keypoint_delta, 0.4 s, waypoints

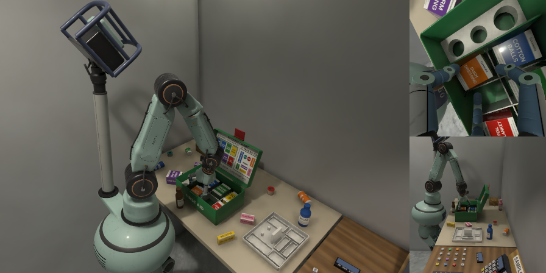R -35 876 984, -26 92 28, 91 33 -23, 74, tips 0 -45 146, 38 23 146, -39 22 147. Base. Camera 962, -1 51 86, 100 1 0

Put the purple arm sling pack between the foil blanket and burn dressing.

R447433557500523444537496510t500494500i506503500m495504500 B500500500
